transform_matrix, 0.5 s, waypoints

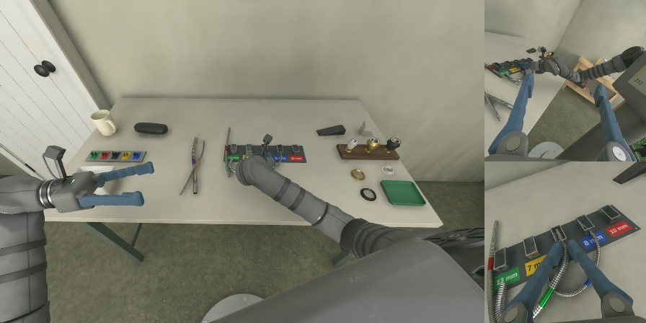R 590 -293 25, 66 -49 -57, -60 -80 0, 11. L 429 111 238, -10 -99 -7, -93 7 37, 124. Camera 94 -25 624, 62 -21 -75, -32 -95 0
right matrix: 0.457 -0.602 0.655 0.590 -0.343 -0.799 -0.495 -0.293 0.821 0.001 -0.571 0.025; gripper: 0.011
left matrix: 0.358 -0.929 -0.098 0.429 -0.099 0.067 -0.993 0.111 0.928 0.365 -0.068 0.238; gripper: 0.124

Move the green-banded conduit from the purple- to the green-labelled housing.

right matrix: 0.457 -0.602 0.655 0.537 -0.343 -0.798 -0.495 -0.270 0.821 0.001 -0.571 0.041; gripper: 0.000
